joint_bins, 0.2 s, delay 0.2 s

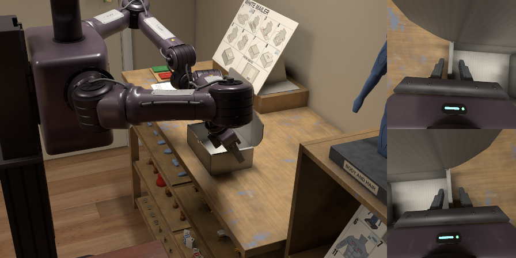R joints 98 33 -106 115 -72 -30 171, 504 -100 58, 51 -1 -86, -2 -100 1, 36. L joints 100 34 -109 115 -67 -29 167, 511 101 57, 51 -1 -86, -3 -100 0, 36. Torso joints 612. Base. Camera -89 -1219 829, 33 82 -48, 93 -37 1

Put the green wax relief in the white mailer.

149 168 126 148 144 145 75 85 140 162 131 142 122 148 103 171 129 128 128 128
